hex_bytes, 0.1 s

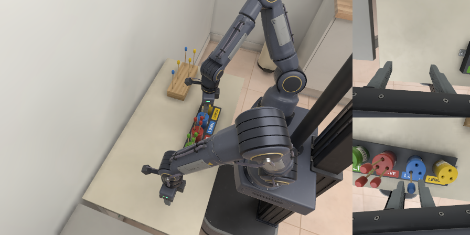R 149 843 684, 1 100 1, 10 -1 99, 25. L 2 877 310, 0 100 0, 35 0 94, 70. Base. Camera 1023, 2 80 60, 100 -2 0

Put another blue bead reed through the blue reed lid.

80E80C788800800800C588008008008008008005D0800800800
